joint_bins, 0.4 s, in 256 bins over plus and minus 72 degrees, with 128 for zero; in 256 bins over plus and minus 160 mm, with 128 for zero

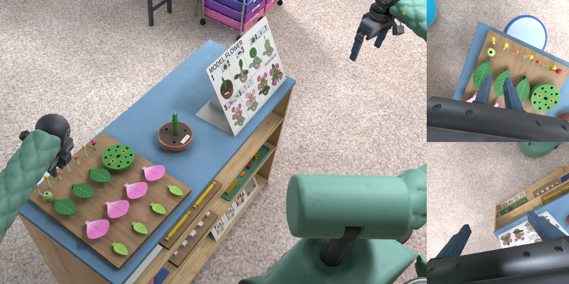R joints 37 102 -12 112 -71 110 -160, 494 -650 429, 0 0 -100, 0 100 0, 110. L joints 101 54 -99 106 84 -86 -100, 800 314 191, 18 10 -98, 47 -88 0, 24. Torso joints 614. Camera -77 450 1293, 48 -42 -77, -60 -80 5

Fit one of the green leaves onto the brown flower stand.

129 128 127 128 128 127 128 255 118 133 126 126 120 141 108 55 129
